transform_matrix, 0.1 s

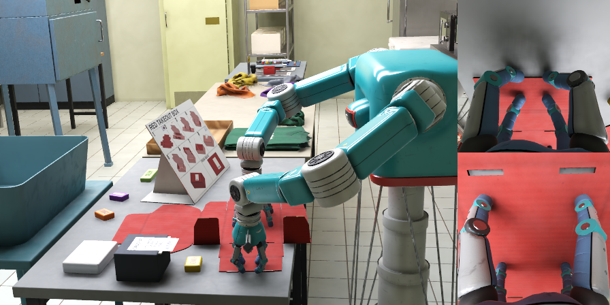R 433 -59 13, 0 0 -100, -71 70 0, 126, tips 0 -73 123, 73 0 124, 0 73 123, -73 0 123. L 427 259 14, 2 -14 -99, 69 72 -9, 38, tips 0 25 122, 26 0 122, 0 -26 123, -26 0 123. Base. Camera 333 1661 714, 9 -96 -28, -100 -8 -4
right matrix: -0.703 -0.711 0.000 0.433 -0.711 0.703 -0.002 -0.059 0.001 -0.001 -1.000 0.013; gripper: 0.126; thumb: 0.000 -0.073 0.123; index: 0.073 0.000 0.124; middle: 0.000 0.073 0.123; ring: -0.073 0.000 0.123
left matrix: -0.725 0.689 0.017 0.427 0.680 0.719 -0.141 0.259 -0.109 -0.091 -0.990 0.014; gripper: 0.038; thumb: 0.000 0.025 0.122; index: 0.026 0.000 0.122; middle: 0.000 -0.026 0.123; ring: -0.026 0.000 0.123
base: 0.000 0.000 0.000

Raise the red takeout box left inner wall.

right matrix: -0.704 -0.710 -0.005 0.431 -0.710 0.704 0.003 -0.059 0.001 0.006 -1.000 0.002; gripper: 0.117; thumb: 0.000 -0.069 0.125; index: 0.068 0.000 0.125; middle: 0.000 0.070 0.124; ring: -0.070 0.000 0.124
left matrix: -0.726 0.688 0.006 0.426 0.679 0.718 -0.155 0.254 -0.111 -0.108 -0.988 0.005; gripper: 0.041; thumb: 0.000 0.028 0.124; index: 0.028 0.000 0.124; middle: 0.000 -0.027 0.123; ring: -0.027 0.000 0.123
